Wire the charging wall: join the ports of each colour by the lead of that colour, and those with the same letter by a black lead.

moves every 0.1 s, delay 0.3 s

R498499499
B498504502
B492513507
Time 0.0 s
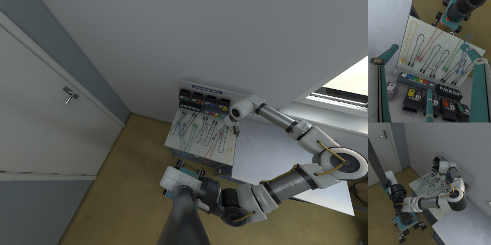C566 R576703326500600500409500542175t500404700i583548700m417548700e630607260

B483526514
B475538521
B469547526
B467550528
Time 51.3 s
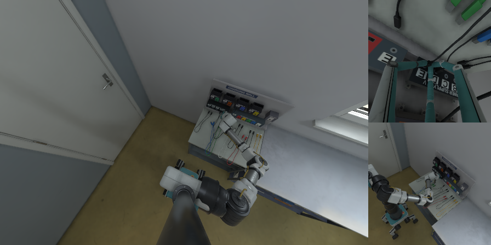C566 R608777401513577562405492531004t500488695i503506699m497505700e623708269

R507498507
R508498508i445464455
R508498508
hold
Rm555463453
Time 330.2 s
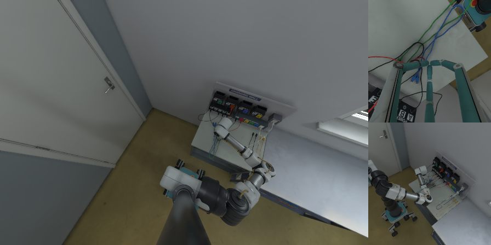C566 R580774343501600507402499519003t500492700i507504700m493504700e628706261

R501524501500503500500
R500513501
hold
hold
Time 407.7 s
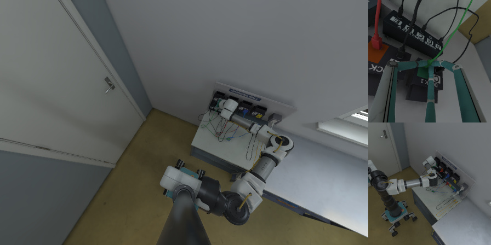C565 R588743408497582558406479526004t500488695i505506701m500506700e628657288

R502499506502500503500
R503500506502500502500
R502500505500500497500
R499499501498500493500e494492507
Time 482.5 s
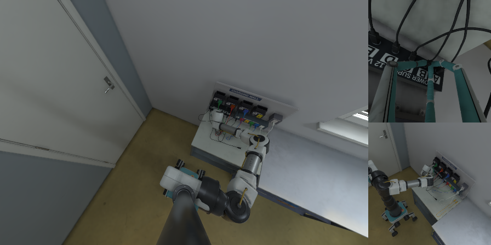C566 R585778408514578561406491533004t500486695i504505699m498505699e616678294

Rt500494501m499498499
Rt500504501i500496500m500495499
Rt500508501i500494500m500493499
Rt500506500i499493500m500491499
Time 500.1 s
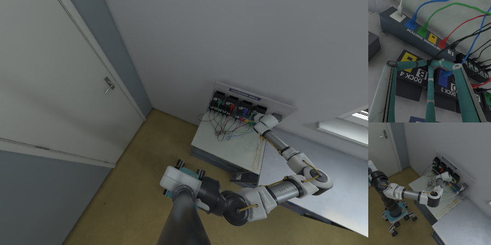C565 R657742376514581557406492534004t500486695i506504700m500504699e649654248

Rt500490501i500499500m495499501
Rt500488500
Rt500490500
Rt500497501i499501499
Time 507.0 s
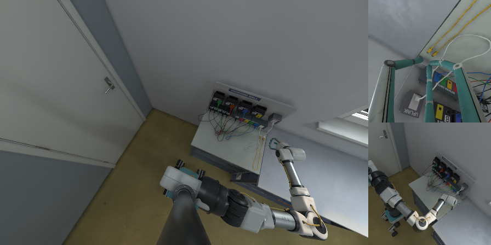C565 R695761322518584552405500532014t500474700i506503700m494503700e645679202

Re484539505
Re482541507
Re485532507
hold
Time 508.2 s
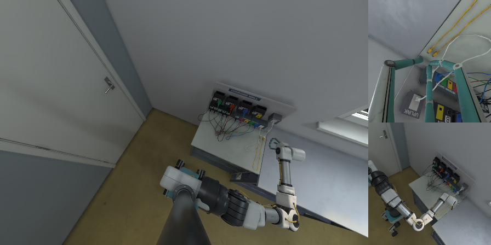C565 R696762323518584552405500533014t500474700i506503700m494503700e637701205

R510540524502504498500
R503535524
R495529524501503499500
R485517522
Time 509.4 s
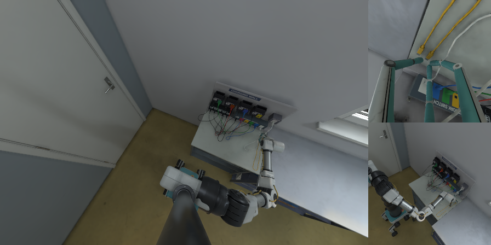C566 R692785342522582553408500539014t500474700i506503700m494503700e628717225

hold
hold
hold
R499498499
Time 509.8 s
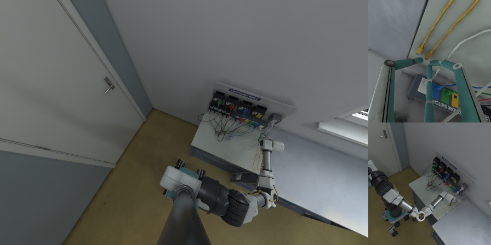C566 R692785342522582553408500539014t500474700i506503700m494503700e628718225

hold
hold
hold
hold
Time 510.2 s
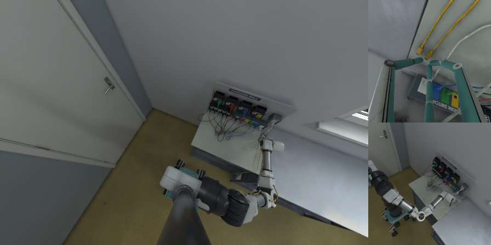C566 R692785342522582553408500539014t500474700i506503700m494503700e628717225

R499504499
R499509499
R498514499500501500500
R498514500
R498514499
R499512499
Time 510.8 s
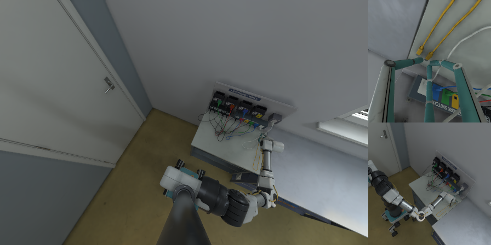C566 R692787342522582553408500539014t500474700i506503700m494503700e628718225

R499507500
hold
hold
R498499499
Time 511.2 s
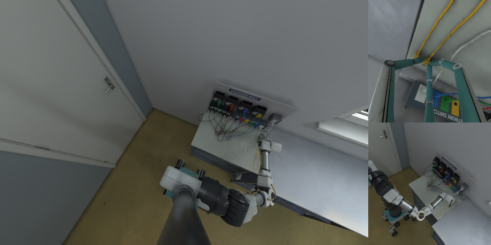C566 R692793342522582553408500539013t500474700i506503700m494503700e626720227

hold
Ri500501500
hold
hold
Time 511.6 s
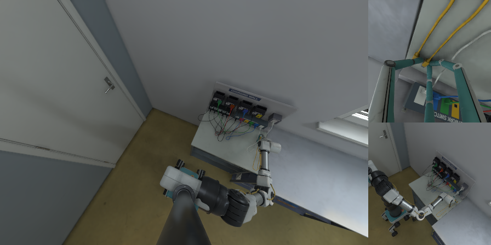C566 R692793342522582553408500539013t500474700i506503699m494503700e626720227

R499499500i501501501
Ri502501501
hold
Ri503501501
hold
Ri503500501
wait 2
Rt500505500i496498500m506497499
hold
Rt500505500i496498500
Rt500501500i495497500m507498499
Rt500502499i497499499m505499498
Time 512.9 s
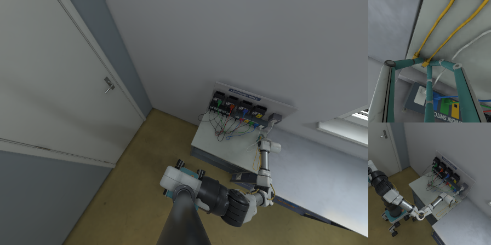C566 R692793342522582553408500539010t500477700i504502700m495502700e626720227

Rt500520493i476486487m527486486
R499492500t500538484i456475469m547475468e499501501
R498485500t500543480i450471462m553471461
R498480499t500534486i458476471m545476470
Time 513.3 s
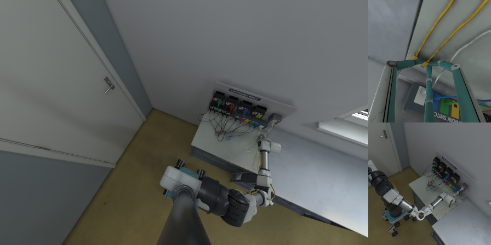C565 R692793342522582553408500539008t500478700i504502701m494502701e626720227

R499480499
R499486499
hold
hold
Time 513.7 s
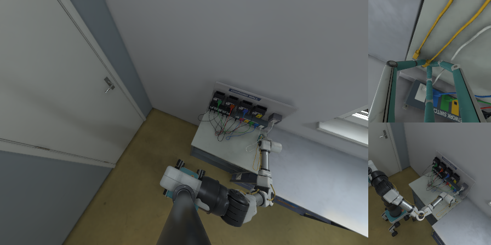C566 R692790342522582553408500539004t500483697i502502699m496502700e626720226

hold
hold
hold
hold
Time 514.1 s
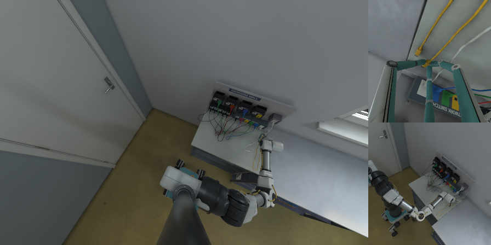C566 R692787342522582553408500539004t500483697i502502699m496502700e627719226

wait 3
R499489492
R499479483
R498467472501500500500
R495461465
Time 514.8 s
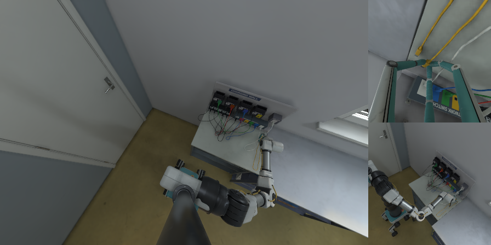C566 R692786341522582553408500539004t500483697i502502699m496502700e627719225

R487457462501499500500
R478456462501498500500
R467459464501498501500e504477449
R459463470501498501500t500537484i453472466m549472464
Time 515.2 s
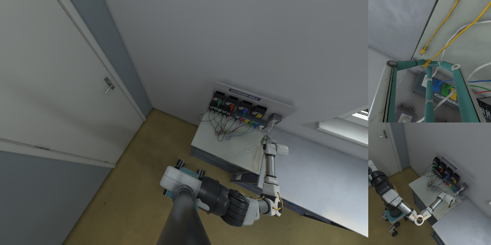C566 R692776333523581553408500540004t500483697i502502699m496502700e630715215

R450473482501498501500t500541481i449469460m554470459
R445482496501497501500t500545478i445467454m558467453
R441492509501497501500
R442499519501497501500t500538483i451470463m552471461e488520507
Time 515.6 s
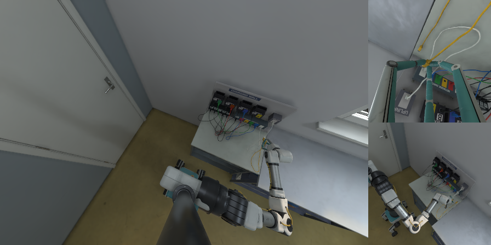C565 R678762321521581555407499538003t500483697i502502699m496502700e631706195

R445507527501497501500t500531488i459474472m545475470
R452511534502497501500
R467519542502498501500
R483524548502498501500
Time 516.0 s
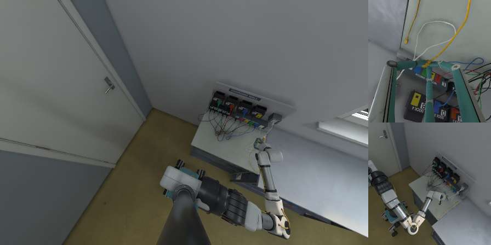C565 R661761325519580557406498535003t500484697i502503699m496502700e629709194

R496528552502498501500
R501528554e489520552
R501525553501498501500t500536484i454472465m550472464e488518553
R499521551t500540481i449469460m554469458e488514551
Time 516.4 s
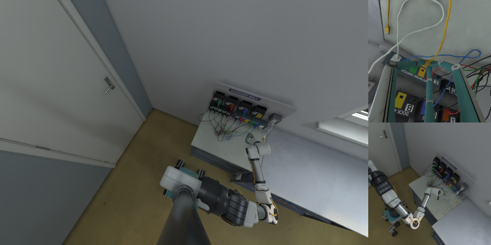C565 R651769342516579559405495532004t500483697i502503699m496502700e624721210

R498515542t500544478i445467454m558467452
R497510530
R497504517t500541481i448468458m555469456
Rt500533487i456472468m548472466
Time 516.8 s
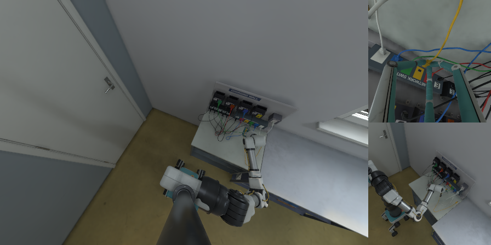C566 R652777359514579559405494530003t500484696i501503699m496502700e620726227

Rt500530489i459474472m545474470
hold
Rt500531488
Ri459474471
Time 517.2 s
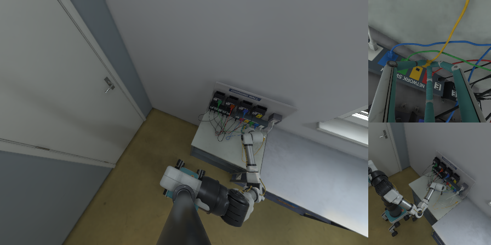C566 R651779363514579560405494530004t500484696i501503699m496502700e619727231

R502498504500499499500
R507498514500496499500
R510498521500494498500
R511498523
R508499519500497499500
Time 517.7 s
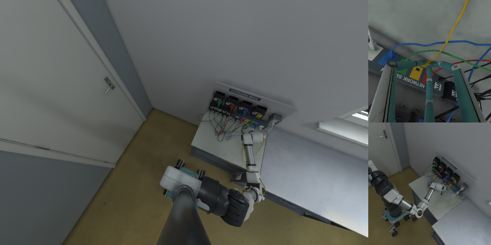C566 R652779364514579560405494530004t500483697i502503699m495502700e619727232

R505498515
R504498510
hold
Rt500534486i456473469m547473467
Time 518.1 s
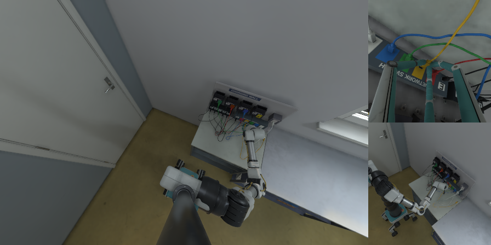C566 R655779371512579560403496525004t500483697i502503699m495502700e620724240

Rt500538483i451470463m552470461
Rt500542480i447467457m556468455
Rt500544478i445466454m558467452
R500497502500500500500
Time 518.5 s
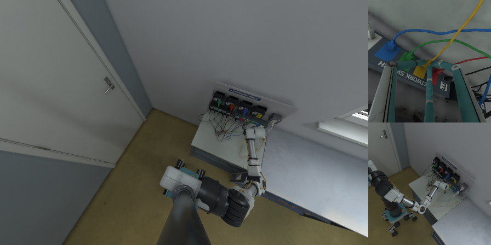C566 R656779373512579560403496524004t500484697i502503699m496502700e620724242

R501498502501500502500t500543479
R501497502502500505500
R502498501504500507500
R502497501504500507500
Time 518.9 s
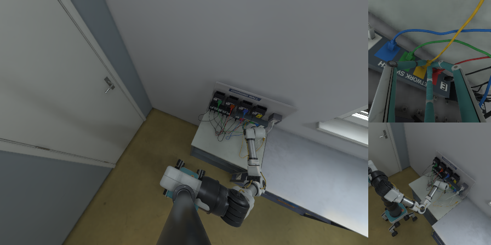C566 R656779373512579560403496524003t500485696i501504699m496503700e620724242

R502498501503500505500
hold
hold
hold
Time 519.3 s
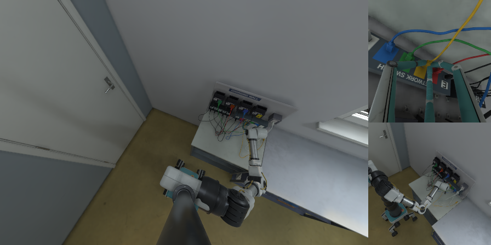C566 R657779373506578563404487524003t500485696i501504699m496503700e621723241

R500498501501500502500
R501498501502500503500
R501498501503500504500
R501498502503500505500
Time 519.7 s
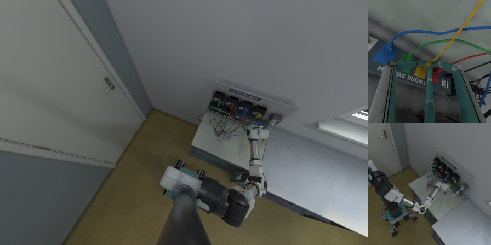C566 R657779373504577563404486524003t500485696i501504699m496503700e621723241

hold
R501497502
hold
hold
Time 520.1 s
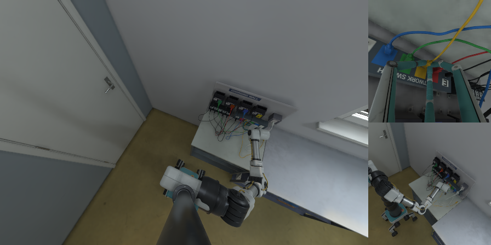C566 R657779374501576565405481524003t500485695i502504699m496503700e622722241

hold
hold
R501498502
R502497503
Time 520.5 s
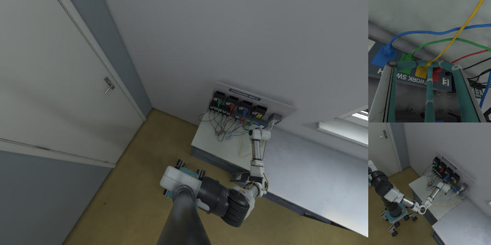C566 R657779374499576565405479523003t500486695i502504699m496503700e622722241

R503497505
R503497507
R503497507
hold
Rt500541481
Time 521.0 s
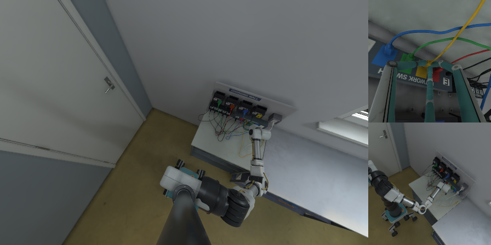C565 R657779374499576565405479523003t500486695i502504699m496504700e622722242

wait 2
R502497506
R504497507
R504496509
R505496511
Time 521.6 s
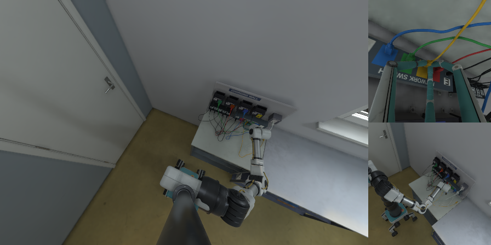C565 R658779375499576565405479523003t500487695i503505700m497504700e623721243

hold
hold
R501497504
R499498500
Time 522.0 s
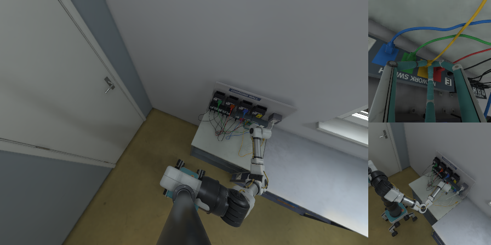C565 R659779376499576565405479523004t500487695i504505700m498505700e623721245

R498499499
R498499499
hold
hold
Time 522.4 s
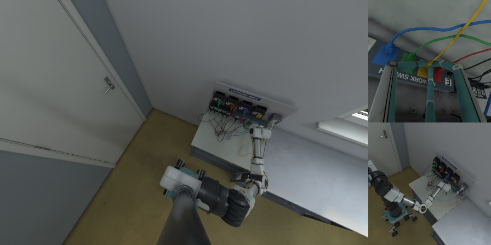C565 R658779376499576565405479523003t500487695i503505700m497505700e622721244

Rt500512495i469479481m531479480
Rt500490500i503498500m497499499
Rt500487500
R501499499t500489501
Rt500498501
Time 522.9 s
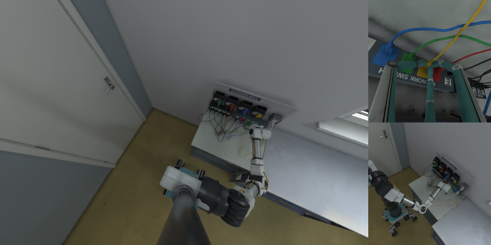C566 R658779375499575566405479523004t500484695i503504700m497503700e622722243

Rt500506501i499498499m500497500
Rt500507500i499496498m501495499
Rt500505500i499495498m501494499
Ri498493498m502493499
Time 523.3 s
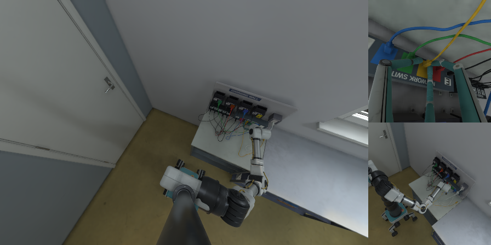C566 R658779375499575566405479523015t500474696i506505700m494505700e622722243

Rm502493499
Rt500502500i498493499
hold
hold
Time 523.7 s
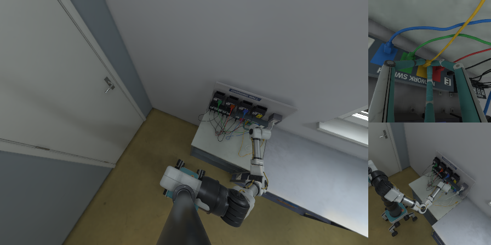C566 R658779375499575566405479523009t500480696i506503699m495503700e622722242

hold
R497488492
R493477485
R488470469500501499500
R484471454499501498500t500501499i499501499m500505500e507500451
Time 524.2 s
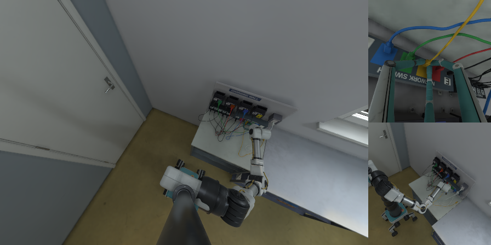C566 R658778375499575566405479523009t500480697i506502700m494502700e623722242

R482478442498502498500t500496501e506499441
R484482437497503497500t500494502e505496437
R489481435497503497500t500494503m500501500e507489436
R494478436497503496500t500496502
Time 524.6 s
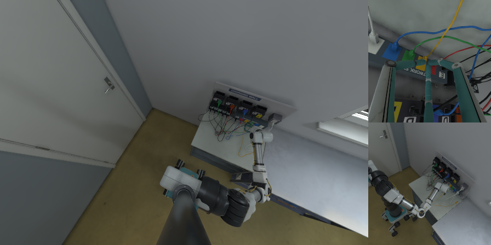C566 R653770362502576565405481525008t500480696i506502699m494502700e625722227

R502476438497503496500
R510477440496503496500
R526482447496503496500
R540489456496503496500e511469466
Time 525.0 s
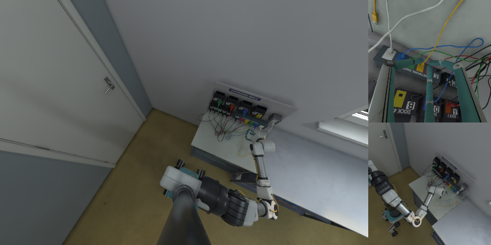C565 R652763340508578562406486530013t500474699i506503699m494503700e627717206

R552496465496503496500e510474478
R558501471497503496500e509479487
R561504476497504496500e509482494
R561508481497504497500e509487503
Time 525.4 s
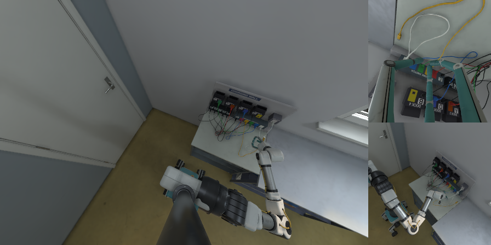C565 R664759324514580558406492534013t500474699i506503699m494503700e630706193

R557518495497503497500e508498518
R551529510498502497500e504513534
R542538526498502497500
R534542535
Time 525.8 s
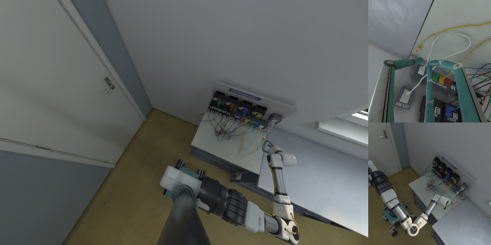C565 R685762317519581555407496537013t500474699i506503699m494503700e633702193

R523541542
R513537544500501498500
R502527539
R495517530
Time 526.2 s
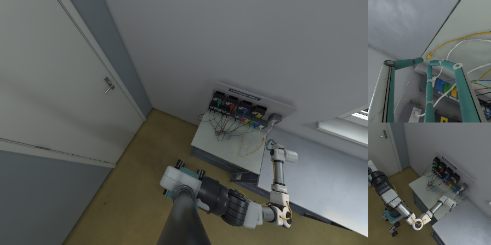C565 R698775325521582553408499539013t500474699i506503699m494503700e633708206

R494507518
R495502508
hold
hold
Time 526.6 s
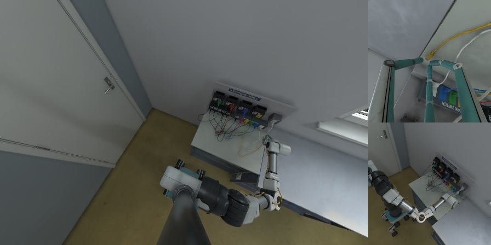C566 R699784338522582553408500539013t500474699i506503699m494503700e630715224

hold
R498504499499501500500
R498510499499502500500
R498515499499503500500
R499516499500503500500
